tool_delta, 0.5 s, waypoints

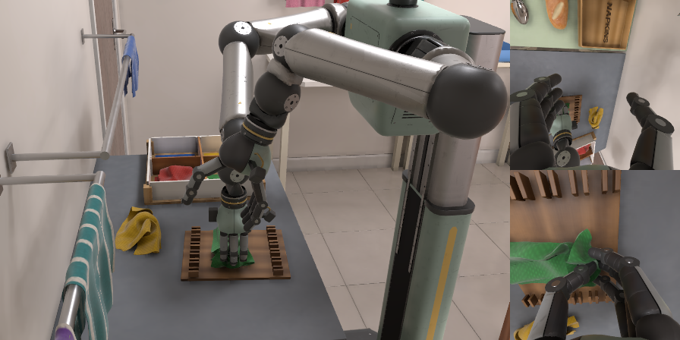R -32 760 1076, 0 100 -1, 7 -1 -100, 1, tips 0 -6 144, 23 -1 145, 0 12 148, -23 -3 145. L -51 492 847, -41 91 -7, -90 -42 -13, 99, tips 0 59 146, 23 -57 147, 0 -58 147, -23 -58 147. Base. Camera 800, 1 44 90, 100 -3 0

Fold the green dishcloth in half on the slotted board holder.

R500505510500500500499t500504499i500500500m500493497r500500500 L500500500500500500501t500500500i500500500m500500500r500500500
